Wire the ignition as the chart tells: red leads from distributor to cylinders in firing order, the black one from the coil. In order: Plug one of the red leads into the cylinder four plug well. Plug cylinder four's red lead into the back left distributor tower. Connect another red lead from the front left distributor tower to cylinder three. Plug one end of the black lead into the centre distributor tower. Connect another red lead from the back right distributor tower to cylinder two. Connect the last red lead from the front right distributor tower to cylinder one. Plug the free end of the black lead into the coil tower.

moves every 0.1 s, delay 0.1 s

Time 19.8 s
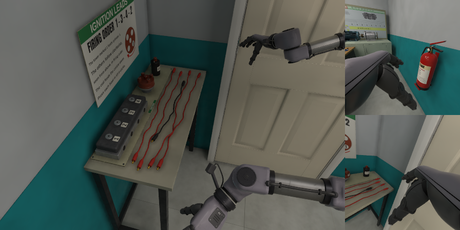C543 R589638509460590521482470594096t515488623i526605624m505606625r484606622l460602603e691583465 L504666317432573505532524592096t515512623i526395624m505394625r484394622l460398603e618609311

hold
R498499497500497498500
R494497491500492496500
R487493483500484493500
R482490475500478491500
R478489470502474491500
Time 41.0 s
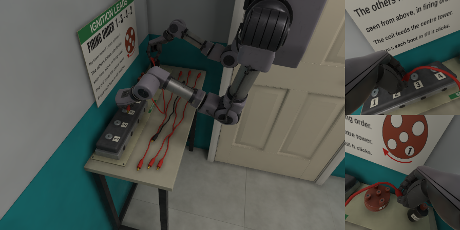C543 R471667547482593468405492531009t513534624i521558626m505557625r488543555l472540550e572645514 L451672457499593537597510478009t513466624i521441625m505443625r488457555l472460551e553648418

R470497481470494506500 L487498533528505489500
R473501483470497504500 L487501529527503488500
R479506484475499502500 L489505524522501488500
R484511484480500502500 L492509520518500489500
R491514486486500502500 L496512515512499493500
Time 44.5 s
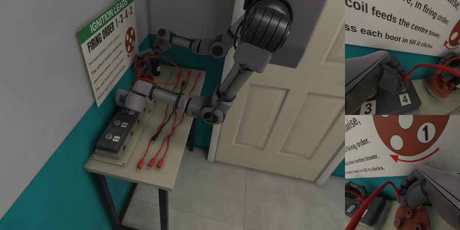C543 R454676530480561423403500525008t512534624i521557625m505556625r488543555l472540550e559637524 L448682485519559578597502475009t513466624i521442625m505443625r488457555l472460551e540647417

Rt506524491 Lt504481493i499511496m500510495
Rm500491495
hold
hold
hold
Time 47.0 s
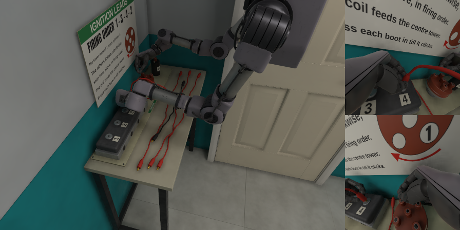C543 R455677530481565426403500525000t514544623i521551625m505548624r489540564l473537557e559638522 L448682485519559578597502475010t513467624i521441625m505443625r488457555l472460551e540647417

Rr500500497l500500498
Rr500500497l500500498
Rr500500497l500500498
Rr500501497l500500498
Rr500501497l500501498
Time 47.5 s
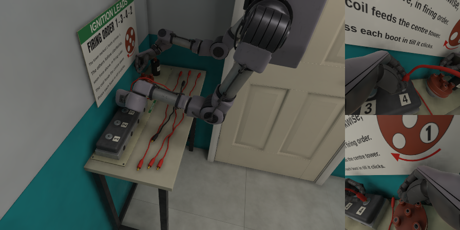C543 R455677530481565426403500525000t514545623i521552625m505548624r489540559l473537554e559638522 L448682485519559578597502475010t513467624i521441625m505443625r488457555l472460551e540647417

Rl500501498
Rr500501498l500501498
L501501500
Rr500502499l500501499 L502504499
Rl500501499 L504506499
Rl500501499 L504507498t505478492i499513495m500512494
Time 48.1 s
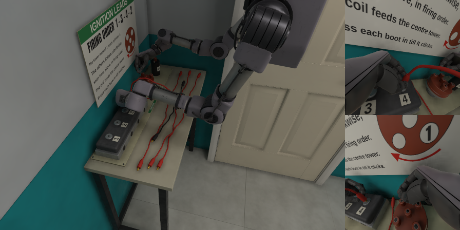C543 R455677530481565426403499525000t514545623i521552625m505548624r488542556l473539551e559638522 L448682485519559578597503475010t513467624i521441625m505443625r488457555l472460551e540647417

Rl500501500 L504508499t505475490i499515494m500513493
Rl500501500 L504509499t506472488i499516493m500515492
L505509499
L507511499
L507512498
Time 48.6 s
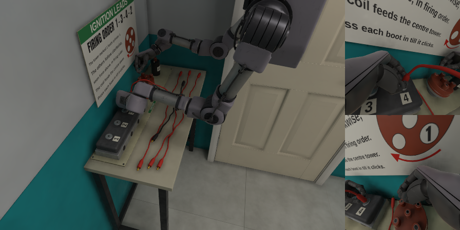C543 R455677530481565426403499525000t514545623i521552625m505548624r488543556l472540551e559638522 L448684484518559579597504475009t514466623i521441625m505443625r488457555l472460551e541647416

L508512498
L508512498
hold
L508512499
hold
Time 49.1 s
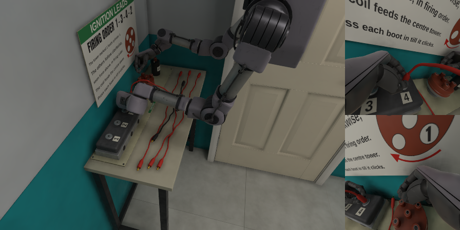C543 R454677530481565426403499525000t514545623i521552625m505548624r488543556l472540551e559638522 L448684484518559579597504475009t515465623i522440625m505443625r488457555l472460551e541647416

hold
hold
L507507499
L506503500
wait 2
L506506500
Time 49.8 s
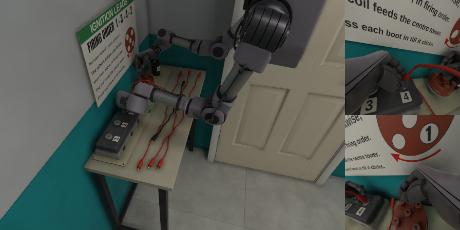C543 R455677530481565426403499525000t514545623i521552625m505548624r488543556l472540551e559638522 L448684484518559578597503475009t515464623i522440625m505442626r488457555l472460551e541647416

L507507499
L507509499
L508511499
L509513499
L510514498
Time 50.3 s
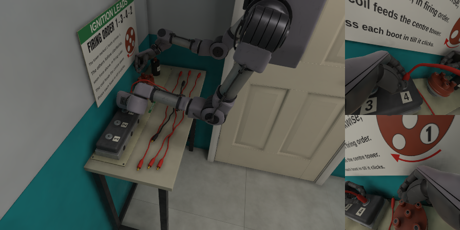C543 R454677530481565426403499525000t514545623i521552625m505548624r488543556l472540551e559638522 L448684484517559579597504475009t515464623i522440625m505442625r488457555l472460551e541647416

L510514498
hold
hold
L505507499t501487495i499509497m500508496
L500501500t499500500i500501500m500501500
L500500500t500501500i500499500m500499500
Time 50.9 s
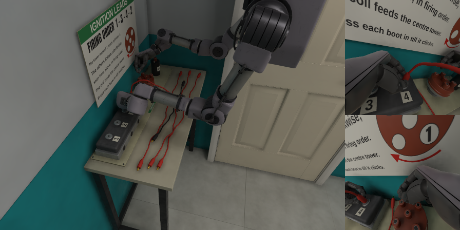C543 R454677530481565426403499525000t514545623i521552625m505548624r488543556l472540551e559638522 L448684484518559579597504475009t516464623i522439626m505441626r488457555l472460551e541647416

L500500501
L500498502500499499500t500501500m500498500
L499497503501497498500i500500499
L499497503502497497500t500505500i500496500m500495500
L500497503501497498500t500507500i501494500m500493500r500502505l500501504
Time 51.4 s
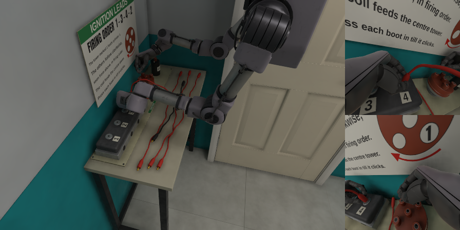C543 R455677530481565426403500525000t514545623i521552625m505548624r488543556l472540551e559638522 L448684485518558579597501477015t515468623i522437625m505439626r488457555l472460551e541647417

Lt500507501i500496500r500501505l501503505
L500500501t500503501r500501505l501502506
Lr500501505l500501505
Lr500501505
Lr500501504
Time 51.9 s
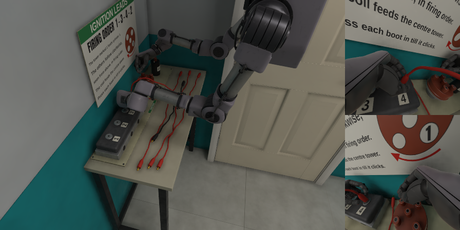C543 R455677530481565426403500525000t514545623i521552625m505548624r488543556l472540551e559638522 L448683485517558580598500479027t515474624i522432625m505433626r489459562l473463558e541647418

Lt500497500i500502500m500503500l500500501
Lt500495500i500505500m500506500
Lt500495500
Lt500496500i500505500m500506500
Lt500501500i500505500m500506500
